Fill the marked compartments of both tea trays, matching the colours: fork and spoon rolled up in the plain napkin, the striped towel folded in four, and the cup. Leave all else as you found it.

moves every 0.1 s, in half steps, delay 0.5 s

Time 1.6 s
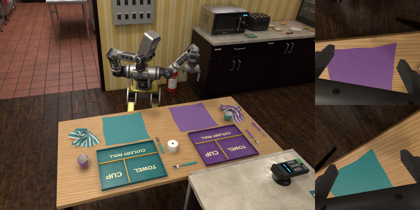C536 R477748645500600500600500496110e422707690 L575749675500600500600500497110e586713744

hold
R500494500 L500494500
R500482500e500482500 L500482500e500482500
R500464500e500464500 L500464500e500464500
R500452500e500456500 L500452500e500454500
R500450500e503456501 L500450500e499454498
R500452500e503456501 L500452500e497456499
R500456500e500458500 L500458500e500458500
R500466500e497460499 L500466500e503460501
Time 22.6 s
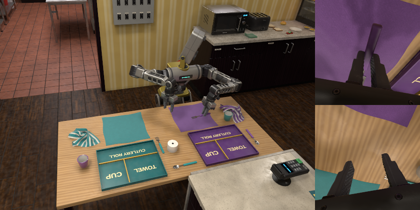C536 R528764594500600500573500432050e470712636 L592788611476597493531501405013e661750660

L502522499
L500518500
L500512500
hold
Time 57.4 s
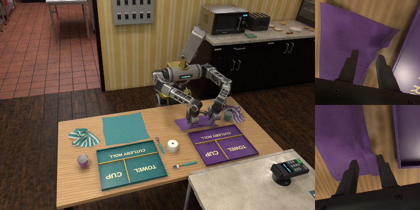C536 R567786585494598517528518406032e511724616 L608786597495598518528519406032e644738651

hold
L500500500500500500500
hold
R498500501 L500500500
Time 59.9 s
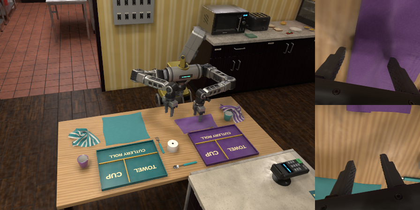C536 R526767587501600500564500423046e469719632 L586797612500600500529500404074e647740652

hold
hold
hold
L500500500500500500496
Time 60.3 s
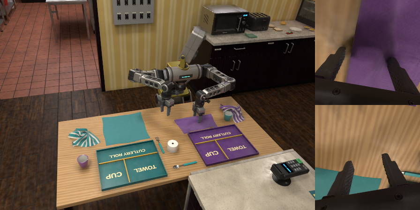C536 R523766587501600500566499425050e467719633 L586798612500600500529500404074e647741652

hold
L500500500500500500496
hold
L500500500500500500496
hold
L500500500500500500496
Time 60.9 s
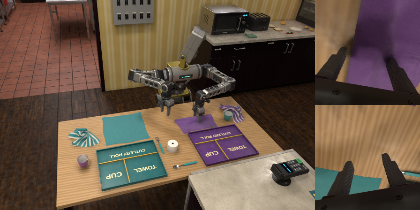C536 R523766587500600500566499425050e467719633 L586798612500600500529500404070e647741652

hold
L500500500500500500496
hold
L500500500500500500496
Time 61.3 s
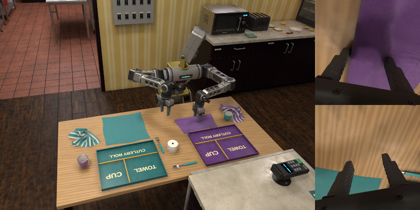C536 R523766587500600500566500425050e467719633 L586798612500600500529500404062e647741652

hold
L500500500500500500496
hold
hold
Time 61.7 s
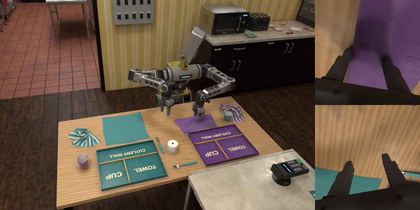C536 R523766587500600500566500425050e467719633 L587798612500600500529500404050e647741652

hold
L500500500500500500496
hold
L500500500500500500496
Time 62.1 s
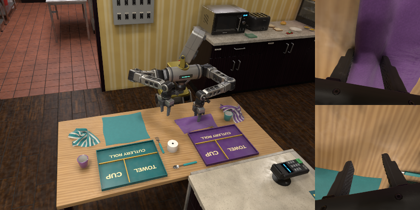C536 R523766587500600500566500425050e467719633 L587798612500600500529500404046e647741652

hold
hold
hold
L500500500500500500496
hold
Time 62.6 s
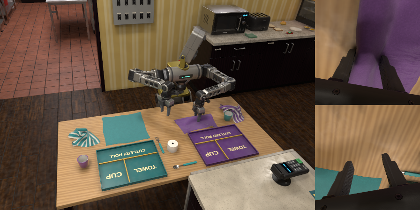C536 R523766587500600500566499425050e467719633 L587798612500600500529500404039e647741652

L500500500500500500496
hold
L500500500500500500497
hold
L500502500500500500496
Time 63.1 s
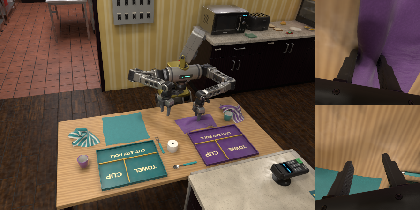C536 R523766587500600500566499425050e467719633 L586798612500600499529500404031e647741652

hold
L500502500502500499496
hold
hold
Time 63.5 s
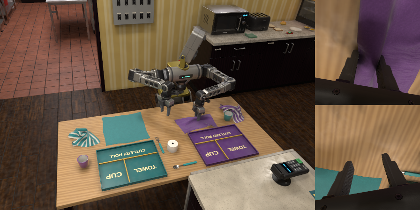C536 R523766587500600500566499425050e467719633 L586798612500600499529500404029e647741652

hold
hold
hold
L500498500
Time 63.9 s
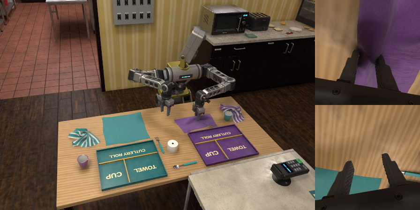C536 R523766587500600500566499425050e467719633 L586798612500600500529500404029e647741652

L500492500
L502484499
L503476496
L503472496
L503470496
L506470494497502499500
L511470491495502498500
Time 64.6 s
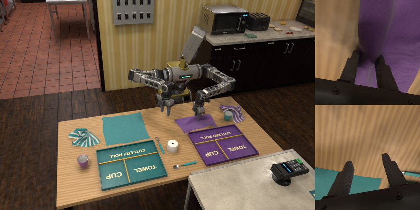C536 R523766587500600500566500425050e467719633 L587796612500600500529500404029e647740652

L516468488492500498500
L522466486492500498500
L525464484489500497500
L526464481489500497500e514474513
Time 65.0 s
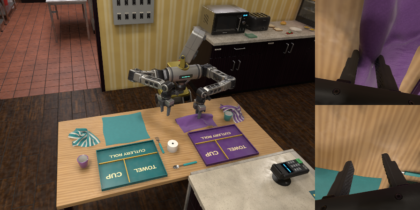C536 R523766587500600500566499425050e467719633 L587790611500600500529499404029e647737652

L526464481489500497500
L527464483486500496500
L525468484486500496500
L523470485489500497500
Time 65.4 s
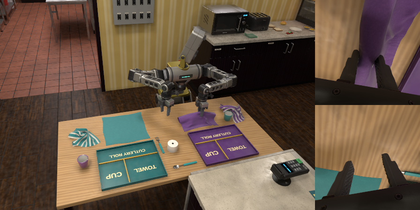C536 R523766587500600500566500425050e467719633 L592783608502600493528492404029e649733654

L516478488494500497500
L509484492495500498500
L504492495
hold
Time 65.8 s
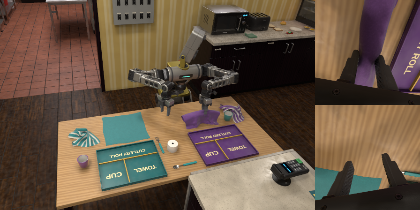C536 R523766587500600500566499425050e467719633 L598775604505598483528482406029e652729657

hold
hold
hold
L503504496
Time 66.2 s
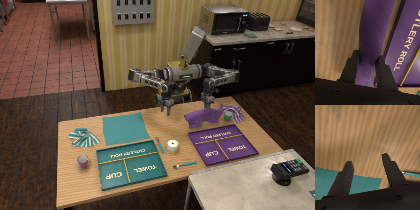C536 R523766587500600500566500425050e467719633 L600772603506598479528479406029e653727658

L508508489497500499500
L514514481495498498500
L518520474495498498500
L519522469495500498500
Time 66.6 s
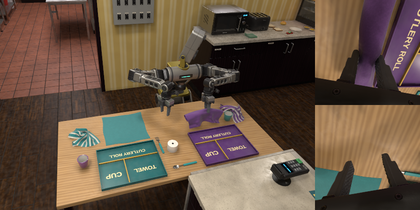C536 R523766587500600500566499425050e467719633 L600772603506598480528479406029e653727658

L523524467492500498500
L523524467492500498500
L521522468492500498500
L521522468492500498500e503506501
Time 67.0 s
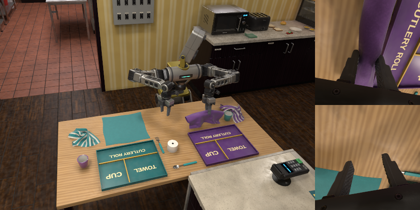C536 R523766587500600500566499425050e467719633 L603776598507597477528476407029e654729658

L521520468492500498500
L520516466490500499500
L518518467492500498500
L519518469492500498500
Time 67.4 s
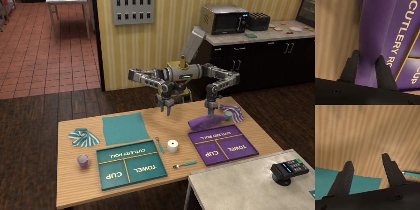C536 R523766587500600500566499425050e467719633 L608780592509596472528471409029e655732657

L518518467492500498500
L517516470492500498500
L513514470495500498500
L512514473495500498500
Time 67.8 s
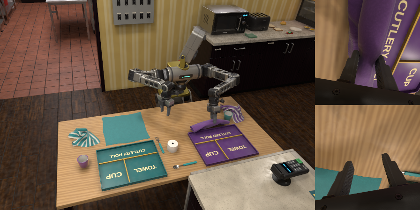C536 R523766587500600500566499425050e467719633 L612785584510594466527465411029e655734657

L512514473
L510514474497500499500
L508514473497500499500
L507514475
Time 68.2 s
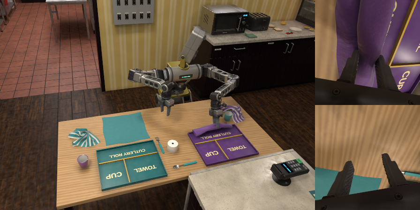C536 R523766587500600500566499425050e467719633 L616788578512592461527460412029e654737656

L507512480497500499500
L505512484
L505512484
L502508487
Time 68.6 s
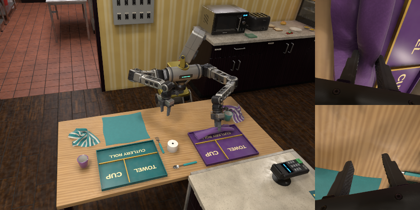C536 R523766587500600500566499425050e467719633 L618792572512591459526458413029e651740654

L501504493
hold
L501504497
hold
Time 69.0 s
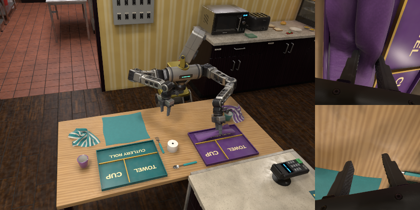C536 R523766587500600500566499425050e467719633 L620794567513590459526457414029e649742652

hold
hold
hold
R509494500502504499500 L501500502498500501500
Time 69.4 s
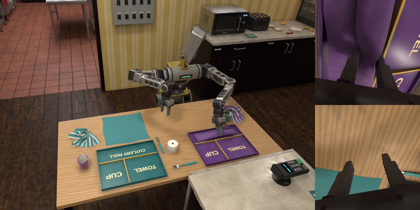C536 R523766587500600500566499425050e467719633 L620794567513590458526456414029e648742652

R518488499502510499500 L499496503497500499500
R531478499501518502500 L498486505495500498500
R543468499499526503500 L497476506492500498500e511478508
R553462500500530500500 L499472507492500498500
R555462499500532500500 L498472508492500498500
R555462499500530500500 L495472507492500498500
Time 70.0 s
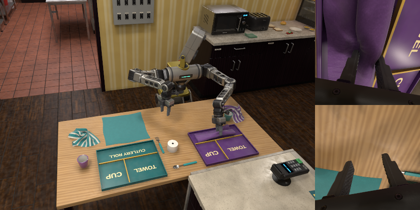C536 R524766587501600500565500424050e468718632 L620794567512590458526456414029e649742652

R557464500500528500508 L496472509489500497500
R558470502500522500500e554472495 L494470515484500495500
R560476505500514500500 L491470521481500495500
R562482509503506501500 L490468524475500493500
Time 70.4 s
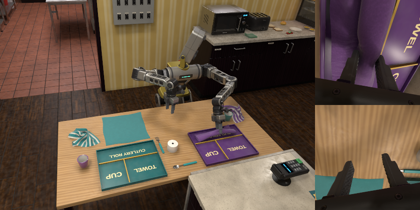C536 R535758587500600501546501411050e478712629 L619789568514587452525450417029e652738654

R565488509503502501500 L490468526473500492500
R567490508 L489468529472500491500
R565488509502500499500 L487466530472500491500
R563490510 L487468530472500491500
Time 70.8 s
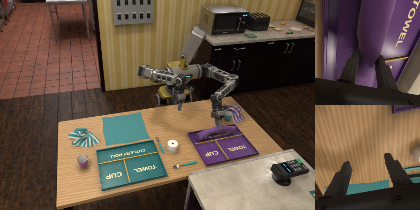C536 R546752587500600501531501405058e489707628 L618783571517581444524442422029e656735657

R563492510503500501500 L489472529472500491500
R561496511 L488478532470500492500e506492506
R557502512503500501500 L489482534470500492500e502494503
R553506509 L489486534470500492500
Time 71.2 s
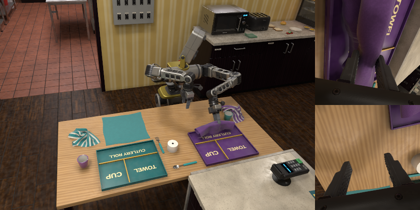C536 R560748589499600502529502404058e502705626 L615776577521567429519426436029e660732661

R553508509 L489488534467500491500
R552508510502500499500 L488490536467500491500
R552508510 L487490537469500490500
R550508511503500501500e552506510 L487490535470498492500
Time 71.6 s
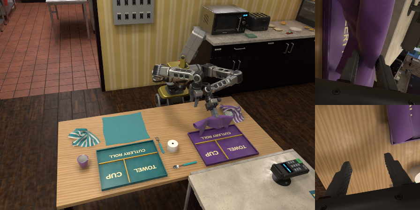C536 R575747592498600505529505405058e515705625 L612770585526545415513411457029e662730663

R545508511 L488490532471500493500
R533506506 L493492525478500494500
R523504503 L495494516486500496500
L498498508494500497500
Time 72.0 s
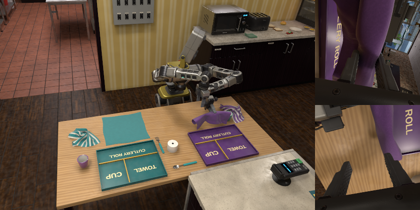C536 R585749594499600506529506405058e526707626 L610768592528525407507403476029e661733661

R503500501 L499500503
hold
hold
hold
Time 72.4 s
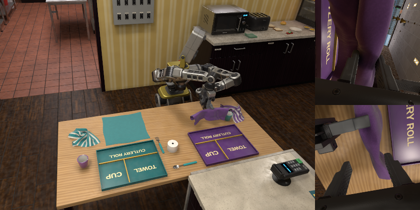C536 R594750596498600507529507405058e534709628 L608766598528505404502400496029e658735659

hold
hold
hold
hold
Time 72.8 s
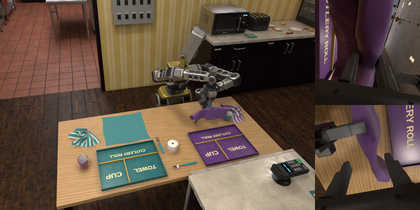C536 R595750596498600507529507405058e534709628 L608766598528504404501400496029e658735659

hold
hold
hold
hold
